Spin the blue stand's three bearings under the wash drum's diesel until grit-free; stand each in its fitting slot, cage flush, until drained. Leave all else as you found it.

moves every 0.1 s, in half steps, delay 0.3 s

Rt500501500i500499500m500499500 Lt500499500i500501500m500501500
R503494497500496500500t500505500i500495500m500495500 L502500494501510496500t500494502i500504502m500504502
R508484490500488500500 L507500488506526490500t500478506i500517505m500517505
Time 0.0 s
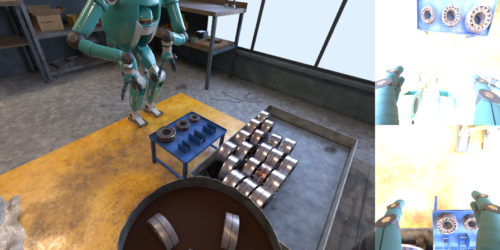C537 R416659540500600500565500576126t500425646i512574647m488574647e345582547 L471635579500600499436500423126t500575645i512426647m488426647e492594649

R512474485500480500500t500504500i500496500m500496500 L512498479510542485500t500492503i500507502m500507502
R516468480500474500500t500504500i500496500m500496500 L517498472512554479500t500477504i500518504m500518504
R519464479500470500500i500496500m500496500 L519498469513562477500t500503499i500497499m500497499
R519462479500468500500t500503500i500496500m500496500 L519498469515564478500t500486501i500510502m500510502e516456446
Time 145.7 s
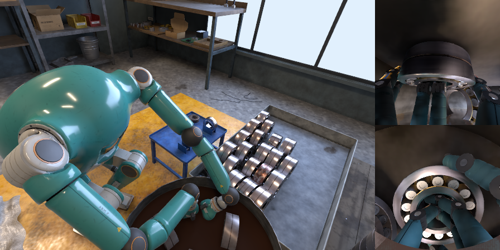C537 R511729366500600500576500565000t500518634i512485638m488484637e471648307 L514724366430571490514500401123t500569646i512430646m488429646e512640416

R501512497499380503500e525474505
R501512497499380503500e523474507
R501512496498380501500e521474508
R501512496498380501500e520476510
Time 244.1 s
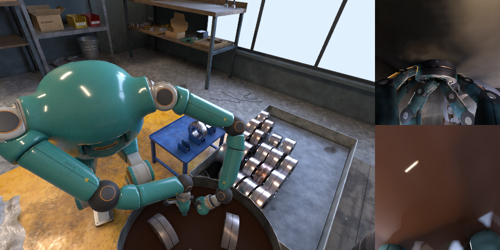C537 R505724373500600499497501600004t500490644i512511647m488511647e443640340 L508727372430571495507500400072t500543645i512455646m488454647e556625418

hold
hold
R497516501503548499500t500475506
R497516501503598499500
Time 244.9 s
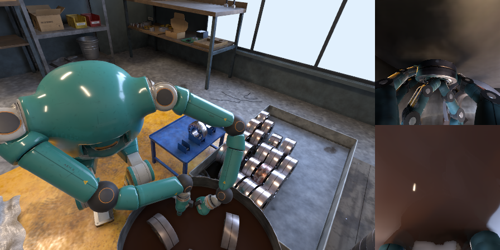C537 R505724373500600499566501575004t500490644i512511647m488511647e441643341 L508727372430571495507500400072t500543645i512455646m488454647e557625418

R499516497501520498500e495508504
R499516497501432498500e504496493
R499516497501390498500m500523505e506490490
R501516498501380498500e508488491
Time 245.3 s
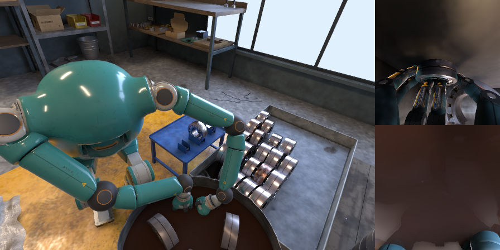C537 R505724373499600500597501526004t500490644i512511647m488511646e440645343 L508727372430571495507500400072t500543645i512455646m488454647e556625418

R501516498501378498500e507488492
R500516500501378498500e507488492
R498516499501380498500e506488494
R497516501503378499500e505490496
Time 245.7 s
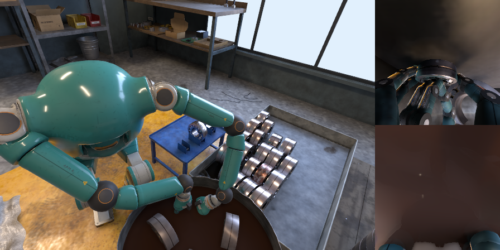C537 R505724373499600500554501584004t500490644i512511647m488511646e442641340 L508727372430571495507500400072t500543645i512455646m488454647e557625418

R497516501503378499500e505492499
R497516501502380501500e505492499
R496516500500378500500e505492499
R496516500502394501500e503494499
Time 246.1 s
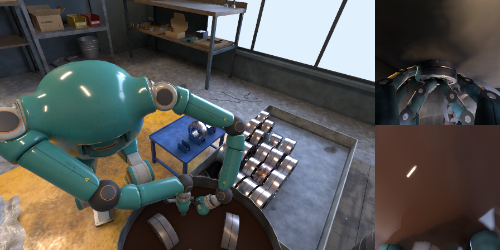C537 R505724373500600500458500591004t500490644i512511647m488511646e444638339 L508727372430571495507500400072t500543645i512455646m488454647e556625418

R494516499502478501500e498504503
R494516499502568501500t500476507e493514505
R494516499502608501500m500524506
R496516500502618501500
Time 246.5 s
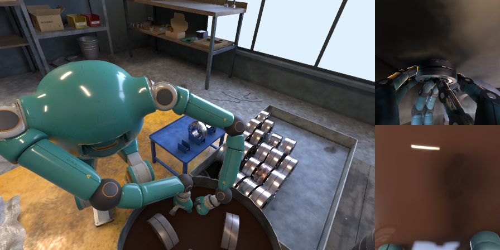C537 R505724373501600500412501548004t500490644i512511647m488511646e446636338 L507727372430571495507500400072t500543645i512455646m488454647e556625418

R496516500503620502500m500524505
R497518501503612502500i500510503m500524505
R497518501502570501500
hold
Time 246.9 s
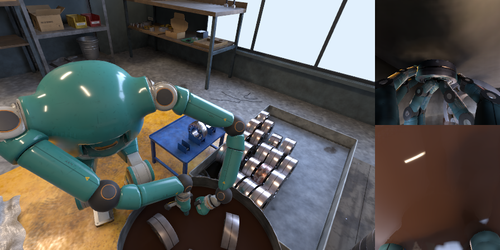C537 R505724373500600500483501599004t500490644i512511647m488511647e444639339 L508727372430571495507500400072t500543645i512455646m488454647e556625418

R497518501503504499500
hold
hold
R497512501 L497502498
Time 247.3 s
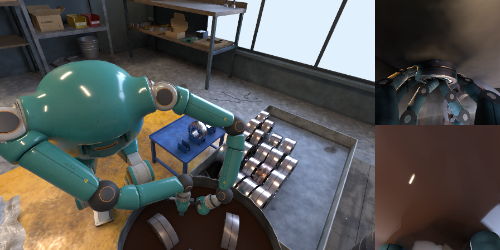C537 R505724373500600499514501599004t500490644i512511647m488511647e443640340 L508727372430571495507500400072t500543645i512455646m488454647e556625418

R497504501 L497506498
R497488501t500475506e502492485
R499470502i500509503
R501454503
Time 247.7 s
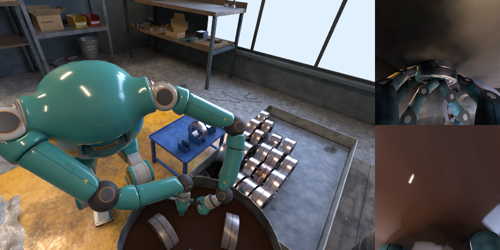C537 R505724373500600499514501599004t500490645i512512647m488511647e443641339 L508727372430571495507500400072t500543645i512455646m488454647e556625418

R501448498t500509498i500496499m500493498 L499500502
R499440497t500519496i500492498m500481496 L499478502
R500432500t500519495i500492497m500480495 L499450502
R500416500t500511497 L500420500
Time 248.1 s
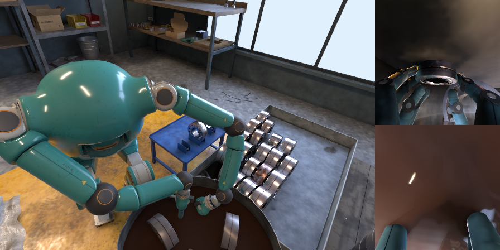C537 R505715373501600500514500599040t500468650i512519650m488532651e443637334 L508727372430571495507500400072t500543645i512455646m488454647e556625418

R500400500m500494498 L503398499
R501392498e517452471 L503390499
R500390500501500503500i500499500 L502390501
R498390499 L502392501
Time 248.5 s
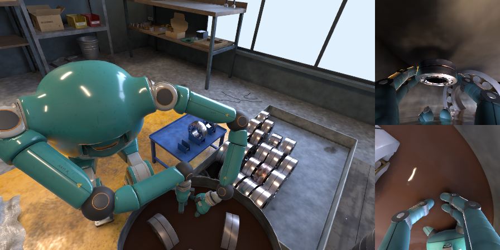C537 R505697372501600500514500599008t500487646i512512647m488512647e445631327 L508712372430571495507499400072t500543645i512455646m488454647e560613422

R500390500 L503392499
R500392500e519444488 L503392499
R500396500e519426483 L501396498
R500414500e514432487 L501416498
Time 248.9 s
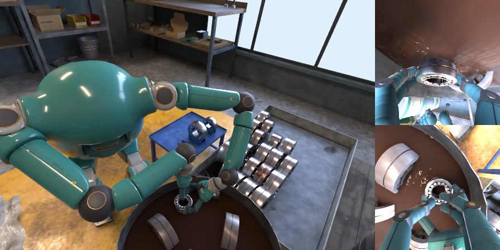C537 R505672372500600501514499599006t500488646i512511647m488511647e448620323 L508688372430571495507499400072t500543645i512455646m488454647e562596428

R500438500e510448492 L502440501
R500468500e505472496 L500468500
Re501490498
hold
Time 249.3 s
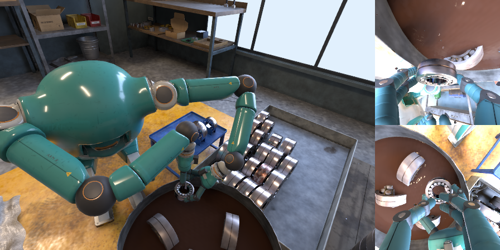C537 R505653372500600501514499599006t500488646i512511647m488511647e452607320 L508670372430571495507499400072t500543645i512455646m488454647e561583434

hold
hold
hold
L503498499
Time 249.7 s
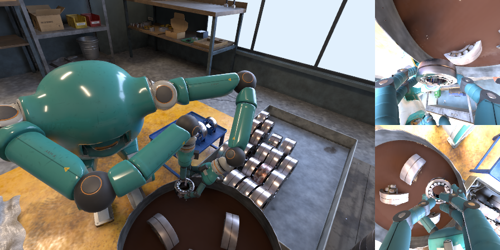C537 R505652372500600501514499599006t500488646i512511647m488511647e452605320 L508669372430571495507499400072t500543645i512455646m488454647e560583434

hold
hold
hold
hold
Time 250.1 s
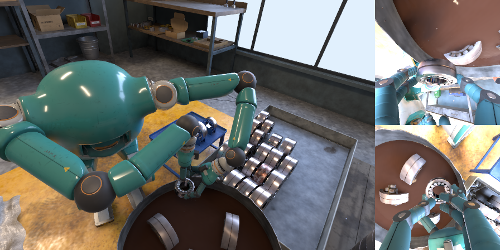C537 R505652372500600501514499599006t500488646i512511647m488511647e452605320 L509670372430571495507499400072t500543645i512455646m488454647e561583434

hold
hold
hold
hold
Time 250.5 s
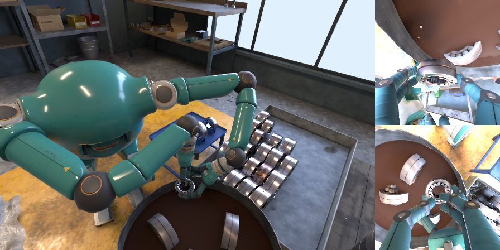C537 R505652372500600501514499599006t500488646i512511647m488511647e452605320 L508670372429571495507499400072t500543645i512455646m488454647e561583434

hold
hold
hold
hold
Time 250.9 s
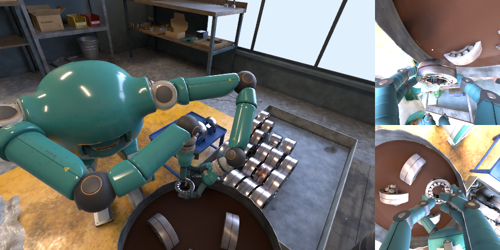C537 R505652372500600501514499599006t500488646i512511647m488511647e452605320 L508670372429571495507499400072t500543645i512455646m488454647e561583434

hold
hold
hold
hold
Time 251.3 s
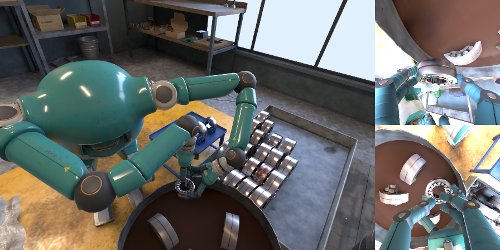C537 R505652372500600501514499599006t500488646i512511647m488511647e452605320 L508670372429571495507499400072t500543645i512455646m488454647e561583434

hold
hold
hold
hold
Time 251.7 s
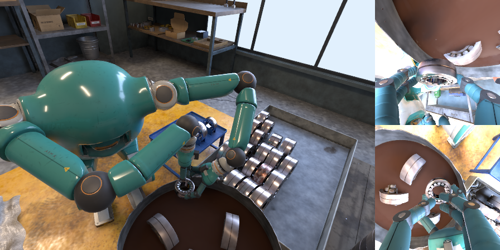C537 R505652372500600501514499599006t500488646i512511647m488511647e452605320 L508670372429571495507499400072t500543645i512455646m488454647e561583434

hold
hold
hold
hold
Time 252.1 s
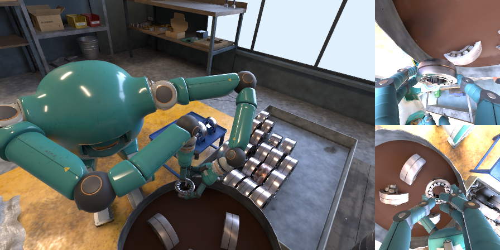C537 R505652372500600501514499599006t500488646i512511647m488511647e452605320 L508670372429571495507499400072t500543645i512455646m488454647e561583434

hold
hold
hold
hold
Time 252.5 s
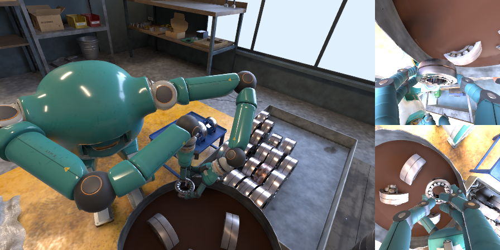C537 R505652372500600501514499599006t500488646i512511647m488511647e452605320 L508670372429571495507499400072t500543645i512455646m488454647e561583434

hold
hold
hold
L521494500504498486500
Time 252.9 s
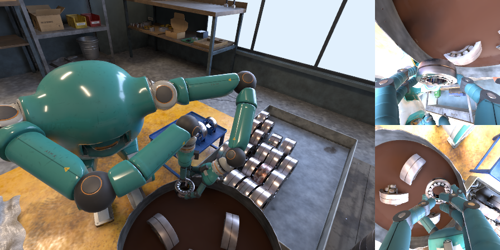C537 R505652372500600501514499599006t500488646i512511647m488511647e452605320 L508670372429571495507499400072t500543645i512455646m488454647e561583434

L544492505507494472500
L565490508511492458500
L575492511514492448500
L580490510514490444500
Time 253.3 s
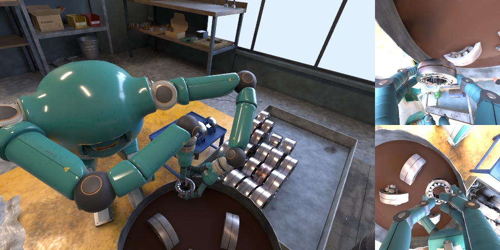C537 R505652372500600501514499599006t500488646i512511647m488511647e452605320 L513669373438578495509501400072t500543645i512455646m488454647e560580435

L579490511514490444500
L580492510514490444500
L580494510514490444500
L580494510514492444500
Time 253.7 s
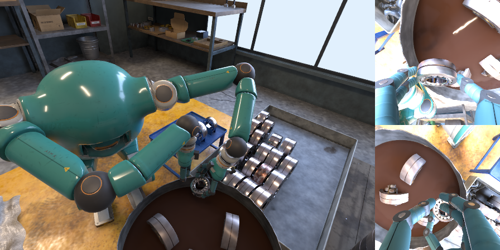C537 R505652372500600501514499599006t500488646i512511647m488511647e452605320 L529669375469595500516506402072t500543645i512456646m488454647e558575438

L580494510514492444500
L581494508515490442500
L582496511515490442500
L582498511515490442500e513542461
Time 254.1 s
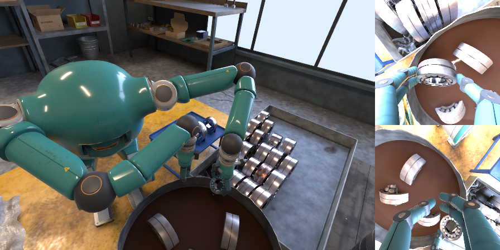C537 R505652372500600501514499599006t500488646i512511647m488511647e452605320 L550668377516598511527506404072t500543645i512456646m488454647e559578435

L577498510516490445500
L564496505513494454500
L544498507510496467500
L523498504507498481500
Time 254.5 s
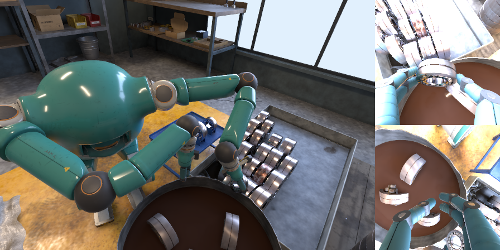C537 R505652372500600501514499599006t500488646i512511647m488511647e452605320 L568667379553581523537502407072t500543645i512456647m488454647e562587428

hold
L499496502
hold
hold
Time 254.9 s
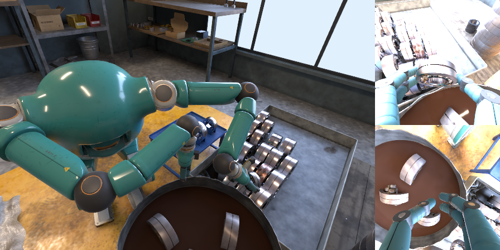C537 R505652372500600501514499599006t500488646i512511647m488511647e452605320 L575667380565571528539500408072t500543645i512456647m488454647e563591425

hold
L500496500
hold
hold
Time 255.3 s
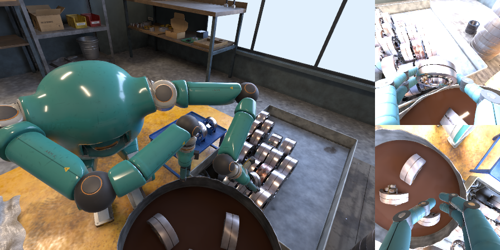C537 R505652372500600501514499599006t500488646i512511647m488511647e452605320 L575667380565571528539500408072t500543645i512456647m488454647e563591425

hold
B498499502
B492494509
B482488518
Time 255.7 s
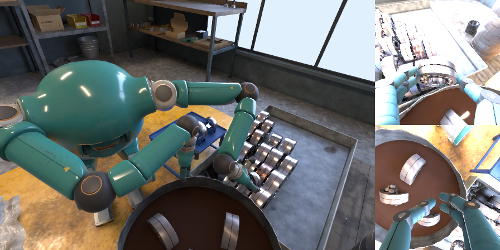C537 R505652372500600501514499599006t500488646i512511647m488511647e452605320 L575667380565571528539500408072t500543645i512456647m488454647e562591425

B473481528
B465476536
L497494501 B459471543
B455467548
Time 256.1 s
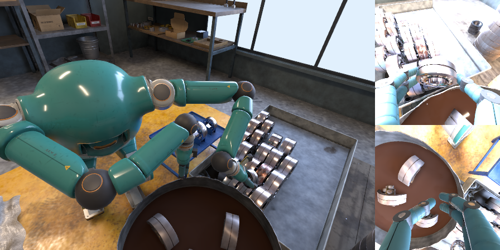C537 R501652378499600501510499599006t500488646i512511647m488511647e449605326 L571667389563571531543501410072t500543645i512456647m488454647e554591436

B452464551
B450463553
B450463554
B451464553
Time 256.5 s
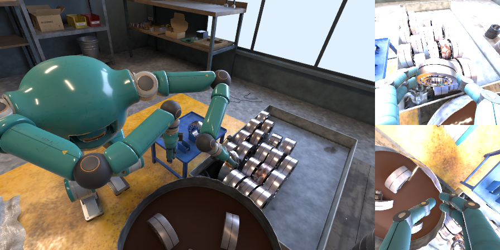C537 R482652403499600501494499600006t500488646i512511647m488511647e441605342 L550667424558571540556501417072t500543645i512456647m488454647e529591466

B454467549
B459470543
B466475537
B473481529
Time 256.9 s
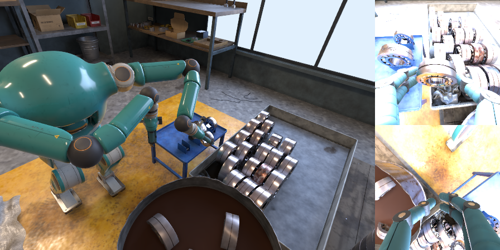C537 R459652424499600500479500598006t500488646i512511647m488511647e428605357 L522667457551571549569500427072t500543645i512456647m488454647e495591494

B481487520
B490493510
hold
hold
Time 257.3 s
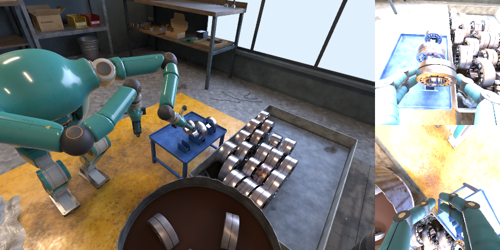C537 R445652435499600500470500595006t500488646i512511647m488511647e420605365 L504667473546571553575500434072t500543645i512456647m488454647e474591508

hold
hold
hold
hold
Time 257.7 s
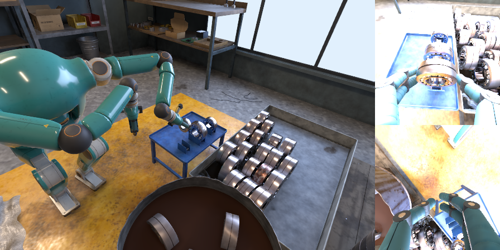C537 R444652435499600500469499595006t500488646i512511647m488511647e419605365 L504667473546571553575500434072t500543645i512456647m488454647e473591508

hold
hold
hold
hold
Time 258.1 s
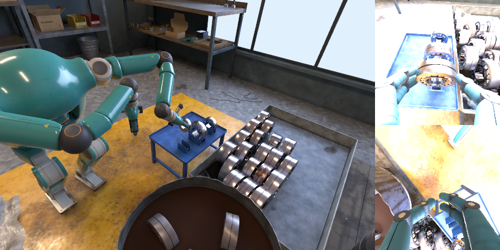C537 R444652435499600500469499595006t500488646i512511647m488511647e419605365 L504667473546571553576500434072t500543645i512456647m488454647e473591508

hold
hold
L499518498504502495500
L498540497509504492500
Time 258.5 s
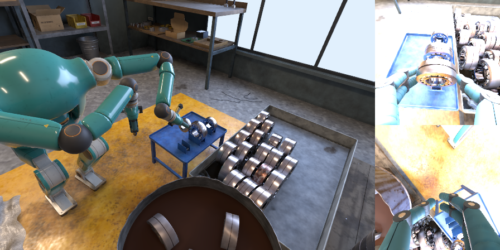C537 R444652435499600500469499595006t500488646i512511647m488511647e419605366 L504667473546571553576500434072t500543645i512456647m488454647e473591508

L497554495511504491500
L499558496509504492500
L499560498506504494500
L499554498504502495500
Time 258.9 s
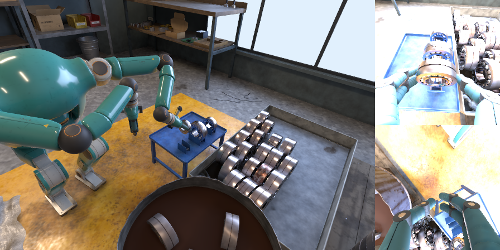C537 R444652435499600500469499595006t500488646i512511647m488511647e419605366 L504673473549567555574500433072t500543645i512456647m488454647e475599505

L499538498503502498500
L497524499
L499510498
hold
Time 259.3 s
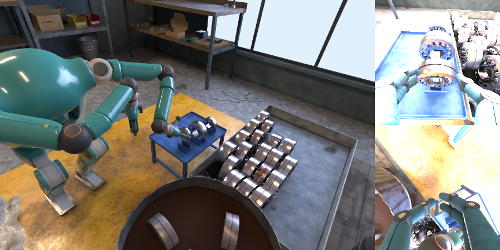C537 R444652435499600500469499595006t500488646i512511647m488511647e419605366 L504686473553563557573500432072t500543645i512456647m488454647e475608501

hold
hold
hold
hold
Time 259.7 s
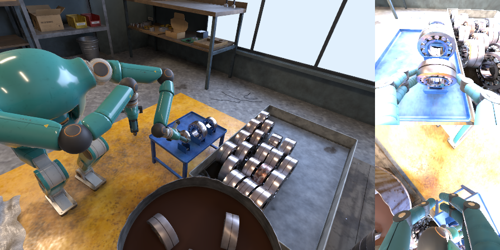C537 R444652435499600500469499595006t500488646i512511647m488511647e419605366 L504689473553562557573500431072t500543645i512456647m488454647e475610500

L501494497
hold
hold
hold
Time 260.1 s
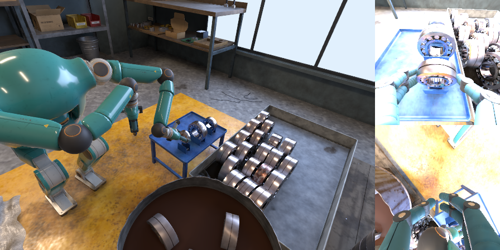C537 R444652435499600500469499595006t500488646i512511647m488511647e419605366 L504689472553563557573500431072t500543645i512456647m488454647e475609500

L500502500
L500506500500498500500
L497512499
L499516498502498499500
